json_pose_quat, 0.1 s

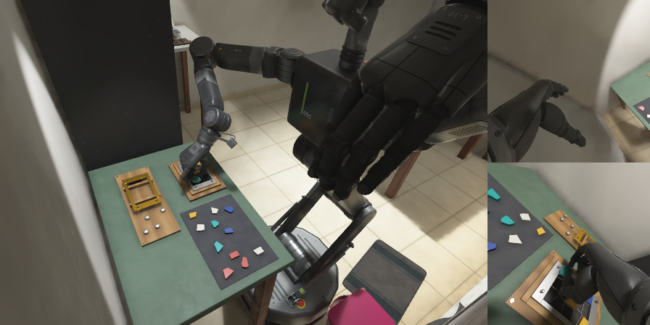R 417 -168 39, 3 1 -100, 98 18 3, 10, tips 18 29 107, 18 63 108, 6 45 65, -10 42 57, -21 41 52. L 455 400 578, 0 0 -100, -100 0 0, 96, tips 15 12 123, 21 -106 124, 4 -106 125, -13 -107 122, -28 -104 102. Base. Camera 689 528 756, -43 -63 -65, -85 52 6
{"right": {"position": [0.417, -0.168, 0.039], "rotation": [0.009, 0.642, 0.767, 0.013], "gripper": 0.010, "thumb": [0.018, 0.029, 0.107], "index": [0.018, 0.063, 0.108], "middle": [0.006, 0.045, 0.065], "ring": [-0.010, 0.042, 0.057], "little": [-0.021, 0.041, 0.052]}, "left": {"position": [0.455, 0.400, 0.578], "rotation": [0.002, 0.707, -0.707, 0.001], "gripper": 0.096, "thumb": [0.015, 0.012, 0.123], "index": [0.021, -0.106, 0.124], "middle": [0.004, -0.106, 0.125], "ring": [-0.013, -0.107, 0.122], "little": [-0.028, -0.104, 0.102]}, "base": [0.000, 0.000, 0.000]}

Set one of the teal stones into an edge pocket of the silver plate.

{"right": {"position": [0.417, -0.197, 0.030], "rotation": [0.009, 0.658, 0.753, 0.012], "gripper": 0.000, "thumb": [0.018, 0.032, 0.105], "index": [0.018, 0.058, 0.106], "ring": [-0.010, 0.043, 0.057]}}
